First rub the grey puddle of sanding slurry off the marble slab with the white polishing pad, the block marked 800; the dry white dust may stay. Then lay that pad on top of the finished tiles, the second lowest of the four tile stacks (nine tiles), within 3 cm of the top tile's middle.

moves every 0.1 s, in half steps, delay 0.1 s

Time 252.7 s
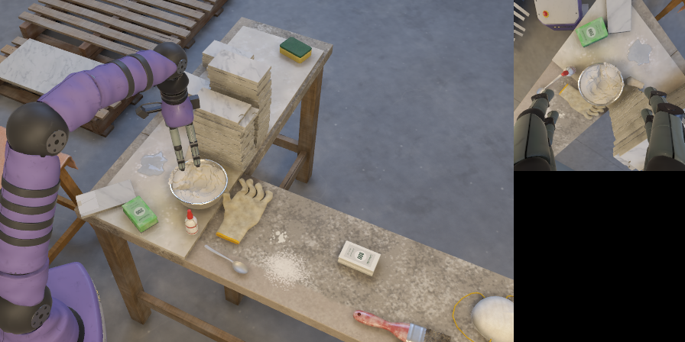C551 R453754480500600500469500595126t518426647i518574647m482574647r482426647e406673414

hold
R508502497t500501500i500499500m500499500r500501500
R518504491i500499500m500499500r500501500
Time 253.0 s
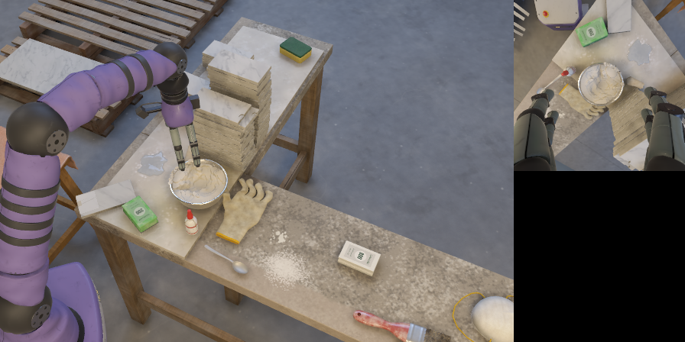C551 R453754480500600500469500595126t518426647i518574647m482574647r482426647e406673414

R538510481500504497500i500498501m500498501r500502501
R559516473502506493500t500508502i500489503m500489503r500511503
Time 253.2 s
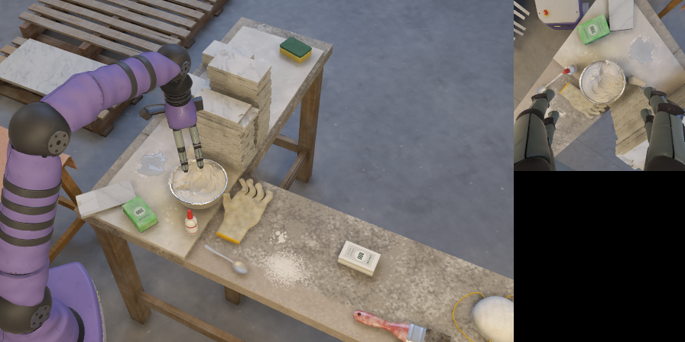C551 R456754479500600500469500595126t518427647i518573647m482573647r482427647e407674414

R578522464504512489500t500503500i500498500m500498500r500502500
R589526458505518484500t500504500i500498499m500498499r500502499
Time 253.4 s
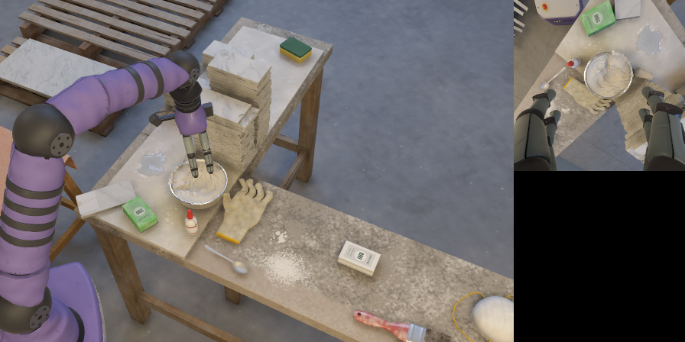C551 R463757476503600501472500596121t518431648i518568649m482568649r482432649e409674413

R591526458503520480500t500501499i500500498m500500498r500500498
R591526458503522480500t500503499i500498499m500498499
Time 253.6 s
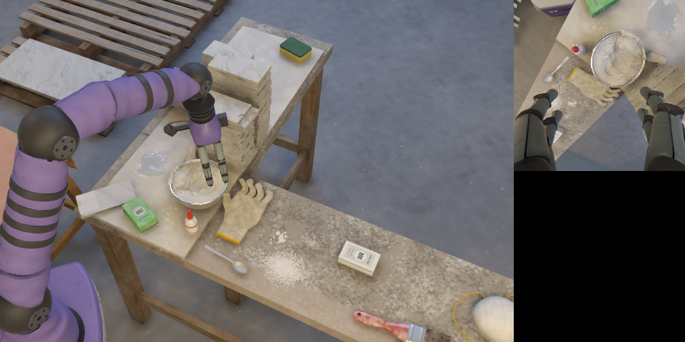C551 R474760471510599502480500598120t518432647i518568647m482568647r482432648e411674412

R591526458504522479500t500503499i500497499m500497499r500503499
R592528456503520478500t500504500i500496500m500496500r500504500
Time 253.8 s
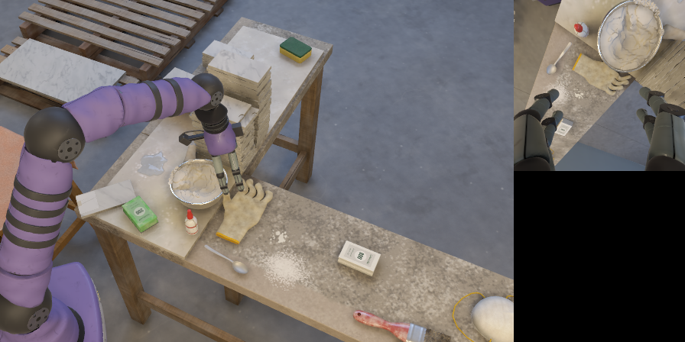C551 R487763465519598502490500600115t518435647i518566647m482566647r482434647e415676412

R591528458500520477500t500504500i500496500m500496500r500504500
R590528460499522478500i500495500m500495500r500505500
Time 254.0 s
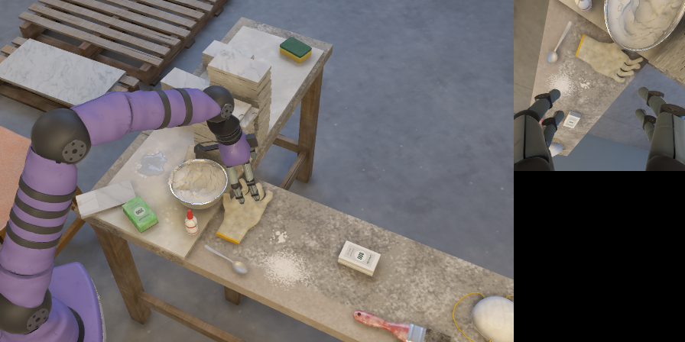C551 R497767460528596500498500600110t518437647i518563647m482563647r482437647e417677413

R591528458499522478500t500502500r500505500
R591530458499522478500t500503500i500496500m500496500r500505500
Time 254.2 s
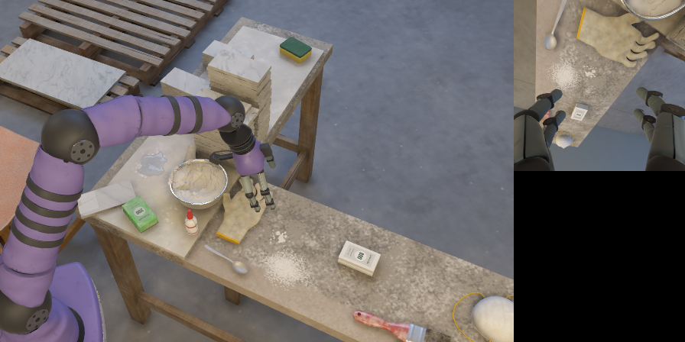C551 R508770455535594497507500600106t518439647i518560647m482560647r482440647e421680416

R591530461499522478500i500495500m500495500r500505500
R591532461499522478500t500503500i500495500m500495500r500505500
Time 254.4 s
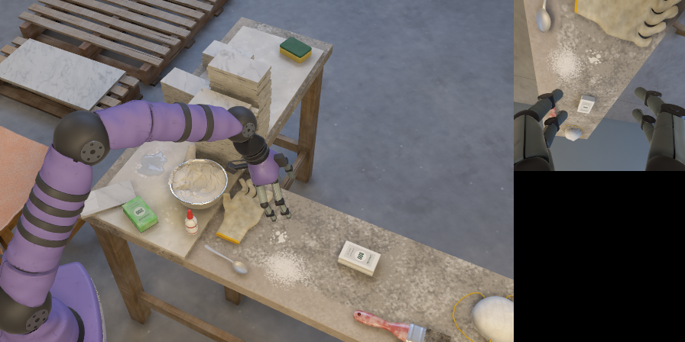C551 R516772452540592494513500599103t518440647i518559647m482559647r482442647e423682417

R590532460496520478500t500508500i500495500m500495500r500505500e533550540
R590534460494520479500t500504500i500495500m500495500r500505500
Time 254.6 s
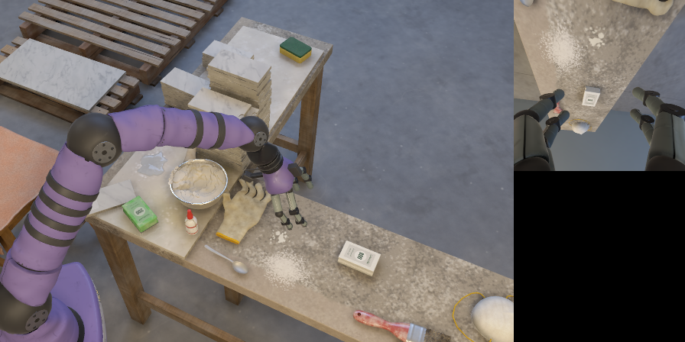C551 R529777446548587489523500597096t518443647i518555647m482555647r482446647e429689422

R589536462494522479500t500507500i500495500m500495500r500505500
R591538461493522478500t500501500i500495500m500495500r500505500
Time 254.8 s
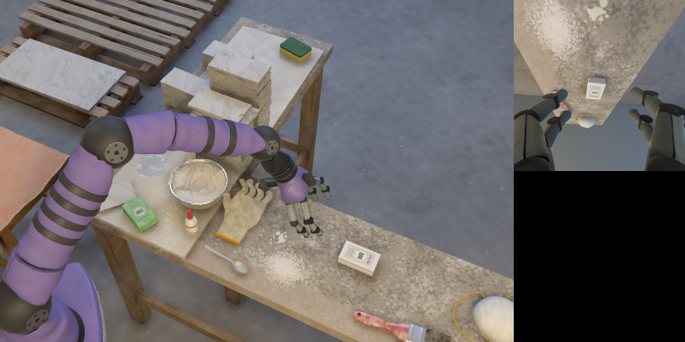C551 R536780443552584484529500596091t518446647i518553647m482553647r482448647e431693425

R585542463493520480500t500502500i500496500m500496500
R580544467494518482500t500502500
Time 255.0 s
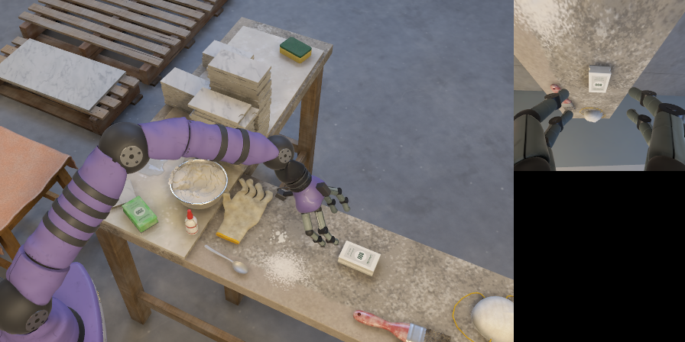C551 R546784438556579477537500593086t518448647i518550647m482550647r482450647e436701428

R568546471495514486500t500503500
R552544479496508491500t500504500i500493500m500493500r500508500
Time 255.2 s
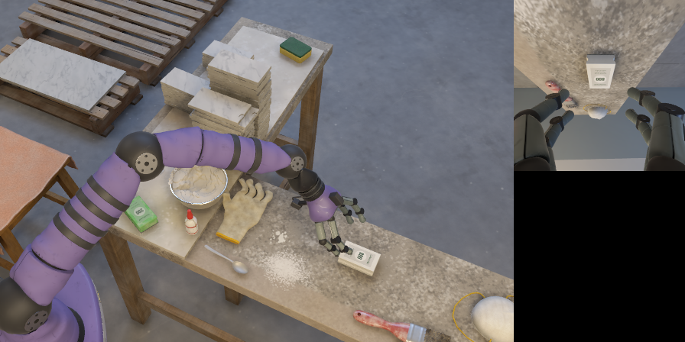C551 R557790434559575471544500590083t518450647i518549647m482549647r482452647e444714431

R532534486t500509500i500484499m500484499r500516499
R515524494t500502500i500497500m500497500r500502500
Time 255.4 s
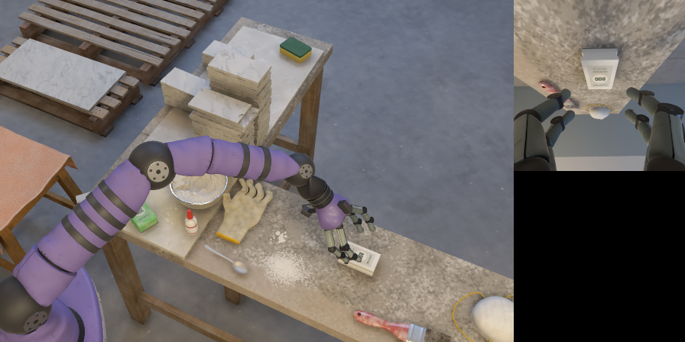C551 R560794432560574469545500589078t518452647i518545647m482545647r482455647e446718431

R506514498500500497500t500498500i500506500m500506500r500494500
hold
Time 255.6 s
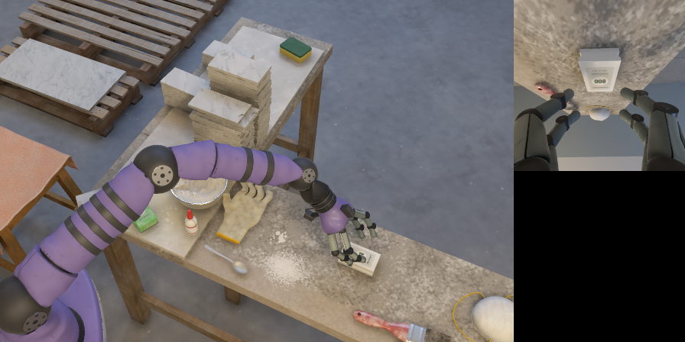C551 R561796432561573469545500589069t518455647i518540646m482540646r482460646e448720431

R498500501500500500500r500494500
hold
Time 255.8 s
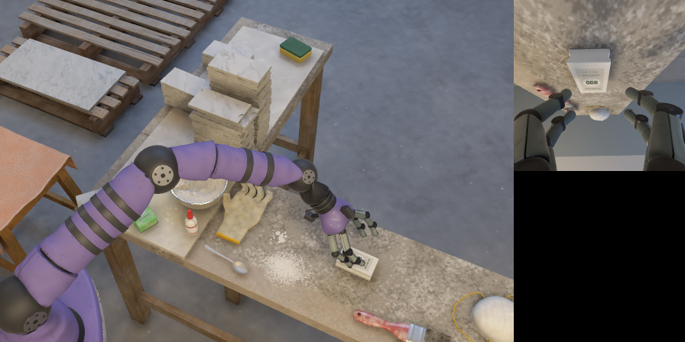C551 R561796432561573469545500589079t518452647i518547647m482547647r482453647e448721431

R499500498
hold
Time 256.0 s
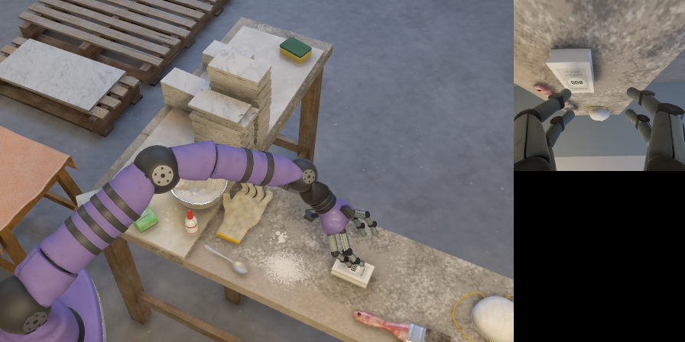C551 R561796432561573469545500589080t518452647i518548647m482548647r482452647e448721431

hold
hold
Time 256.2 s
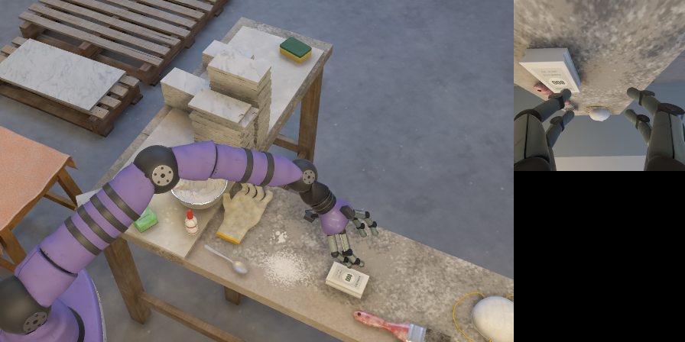C551 R561796432561573469545500589081t518452647i518548646m482548646r482452647e448721431

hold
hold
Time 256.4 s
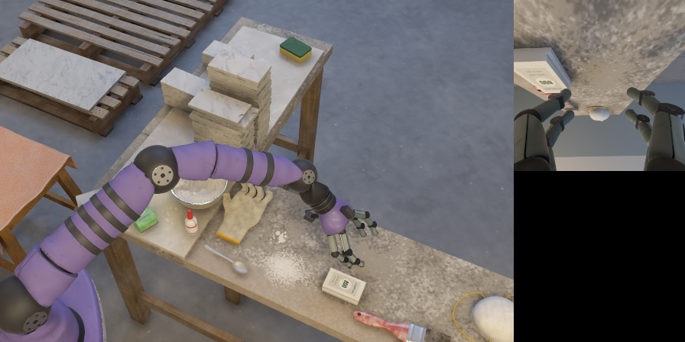C551 R561796432561573469545500589081t518452647i518548646m482548646r482452647e448721431

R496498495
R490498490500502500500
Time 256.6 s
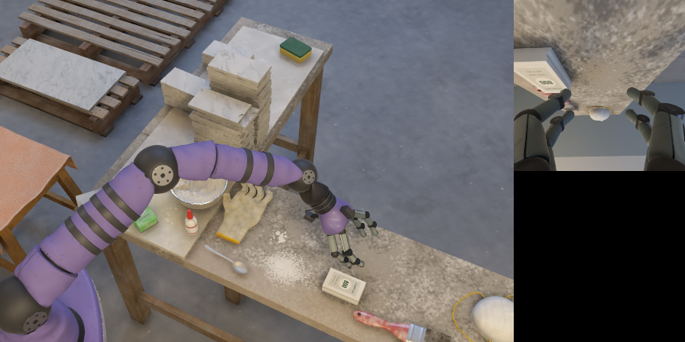C551 R561796431561573469545500589081t518452647i518548646m482548646r482452647e448721431

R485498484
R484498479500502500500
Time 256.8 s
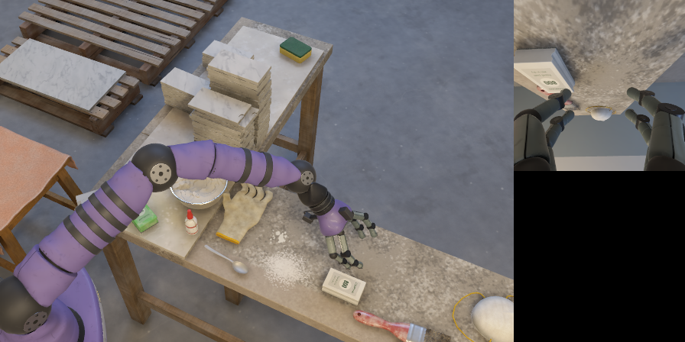C551 R559796430561573469546500589081t518452647i518548646m482548646r482452647e446719432

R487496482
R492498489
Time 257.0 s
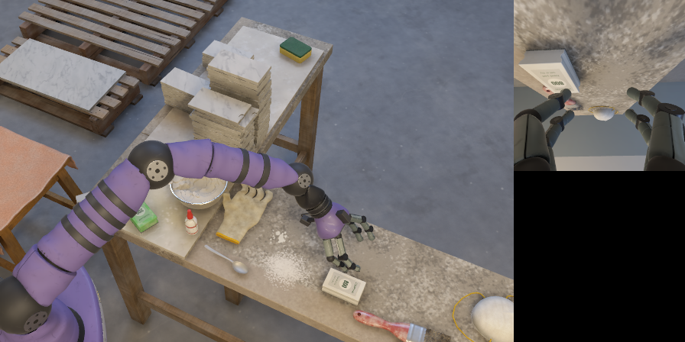C551 R558796428560573468547500588081t518452647i518548646m482548646r482452647e446718432

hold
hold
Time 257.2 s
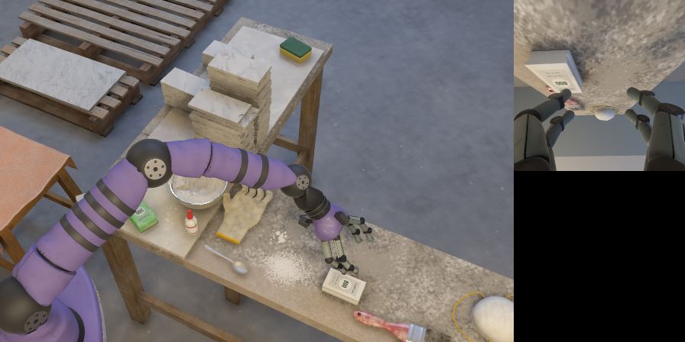C551 R557796427560573468547500588081t518452647i518548646m482548646r482452647e445716432

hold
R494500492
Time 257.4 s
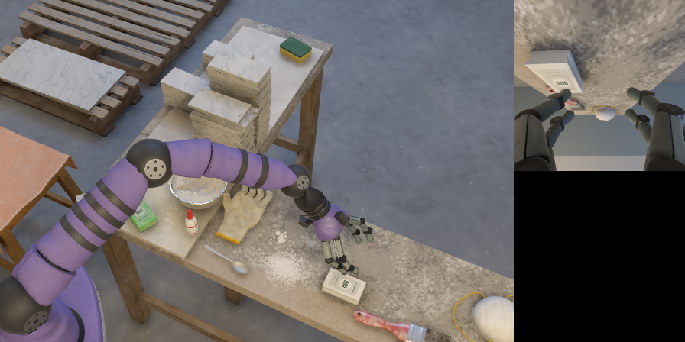C551 R557796427560573468547500588081t518452647i518548646m482548646r482452647e445716432

R487500480
R479498466500498500500
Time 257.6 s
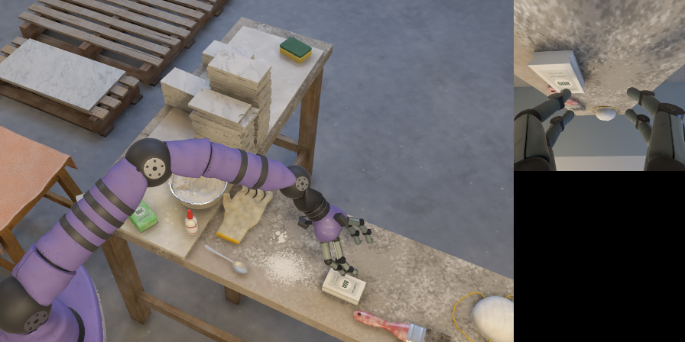C551 R557796426560573468547500588081t518452647i518548646m482548646r482452647e445716432

R472500453
R473498451500498500500
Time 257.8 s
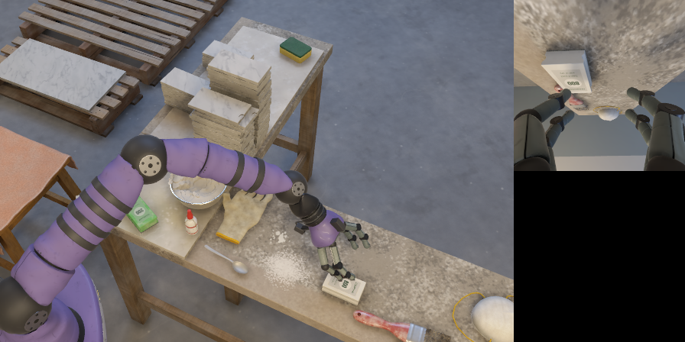C551 R554796421561573469546500589081t518452647i518548646m482548646r482452647e443713431

R476500458
R484500472500498500500
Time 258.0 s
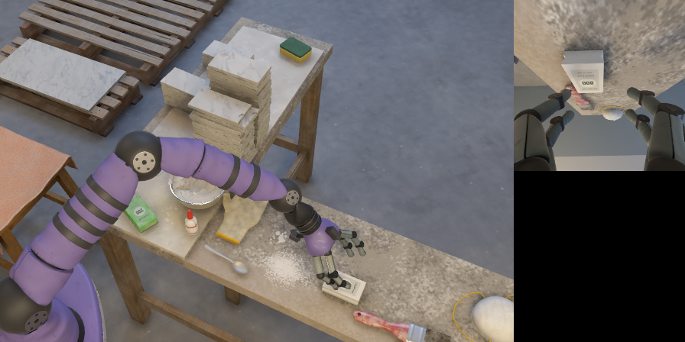C551 R551796416561573469545500589081t518452647i518548646m482548646r482452647e441709430

R490498483
hold
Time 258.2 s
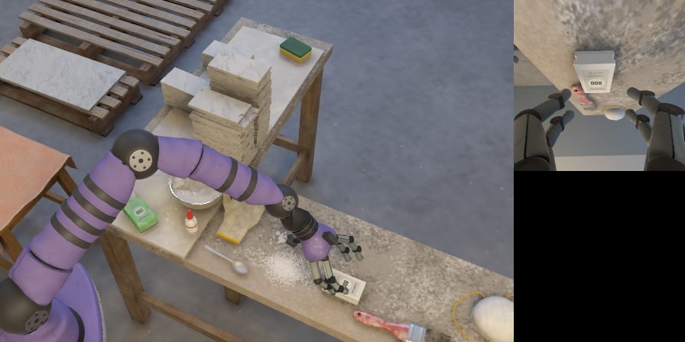C551 R550796413561573470544500590081t518452647i518548646m482548646r482452647e440707430

R499500498
hold
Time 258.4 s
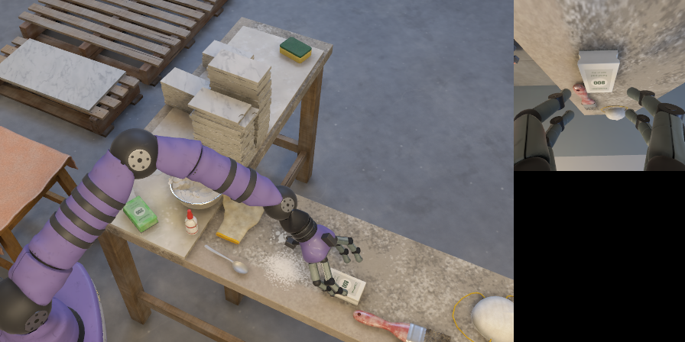C551 R549796413561573470544500590081t518452647i518548646m482548646r482452647e440706429

hold
R502510499t500501500i500499500m500499500r500501500
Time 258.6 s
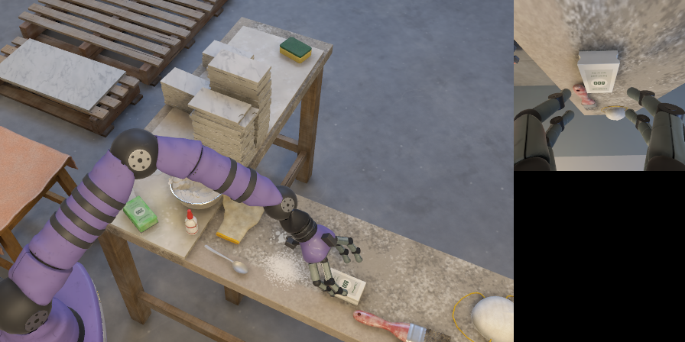C551 R549796413561573470545500590081t518452647i518548646m482548646r482452647e440706429

R503524498t500507500i500491500m500491500r500509500
R503538498t500503500i500498500m500498500r500502500
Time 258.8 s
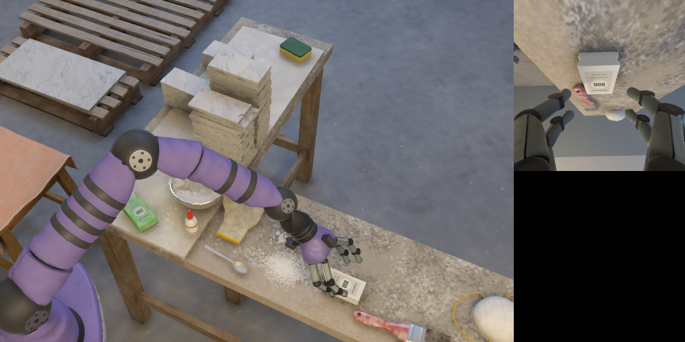C551 R549798413561573470545500590080t518452647i518548646m482548646r482452647e440707430

R503542498t500504500i500495500m500495500r500505500
R503534498t500503500i500494500m500494500r500506500
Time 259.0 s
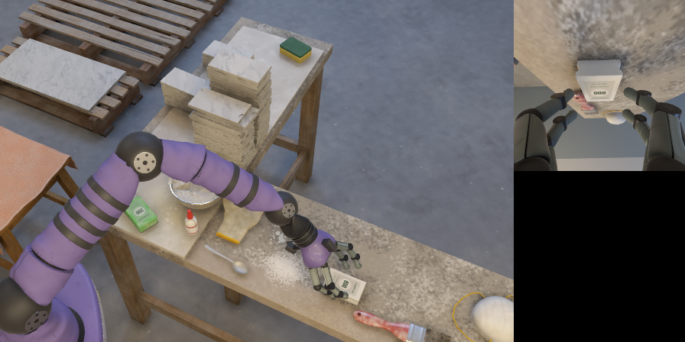C551 R550804412561573470545500590072t518456647i518544647m482544647r482456647e442711431

R502522499t500510499i500484498m500484498r500516498
Rt500501500i500499500m500499500r500501500
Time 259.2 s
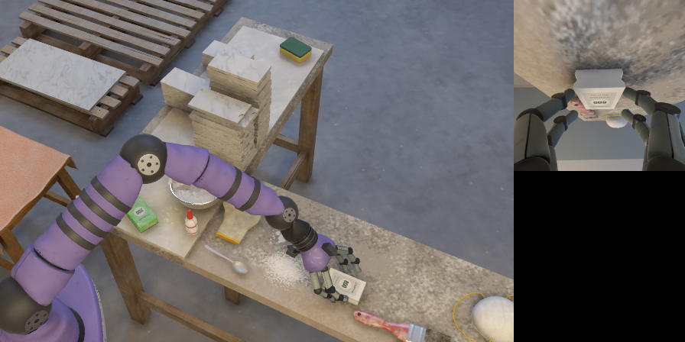C551 R550806412561573470545500589066t518458647i518540646m482540646r482460647e443713431

Ri500504500m500504500r500496500
Rt500502500i500498501m500498501r500502501
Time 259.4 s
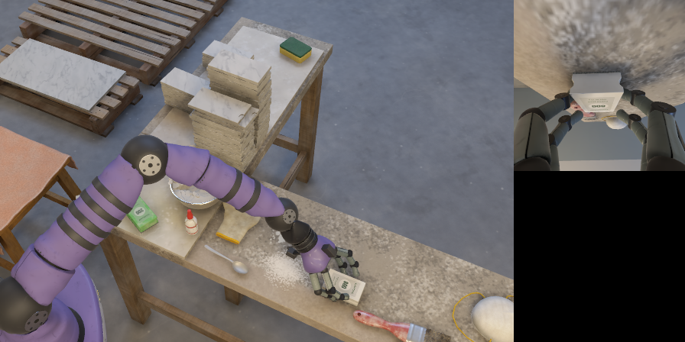C551 R550807412561573470545500589059t518461646i518536646m482536646r482465646e443714432

Rt500510500i500495500m500495500r500505500
R500500500t500512500i500489500m500489500r500510500
